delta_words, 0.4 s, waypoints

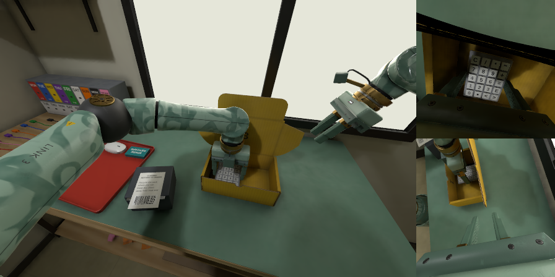R 318 270 362, -47 88 11, 23 0 97, 30. L 70 431 353, 1 100 -1, 97 -1 -23, 84. Base. Head 14 38. Camera 457, 0 62 79, 100 0 0

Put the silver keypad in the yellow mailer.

R right 0 L down 8 away 1 tipaway 0 close 3 B500500500
